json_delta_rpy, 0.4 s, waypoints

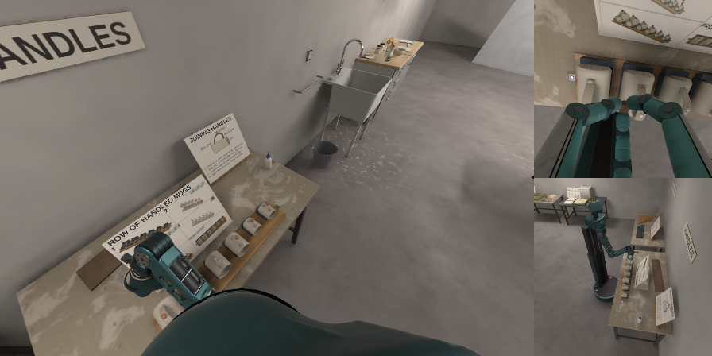R 373 219 202, 5 -4 -100, 13 -99 4, 10, tips 0 -11 152, 12 7 152, -13 7 152. Base. Head -22 48. Camera 104 -29 892, 62 -25 -74, -37 -93 0

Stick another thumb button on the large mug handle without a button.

{"arm": {"position": {"x": -30.8, "y": -61.4, "z": -12.2}, "rotation": {"roll": -1.5, "pitch": -1.0, "yaw": -7.5}, "grip": 0.00, "thumb": {"thumb_x": 0.0, "thumb_y": 5.0, "thumb_z": -3.0}, "index": {"index_x": -9.0, "index_y": -3.0, "index_z": -5.0}, "middle": {"middle_x": 8.0, "middle_y": -3.0, "middle_z": -5.0}}}
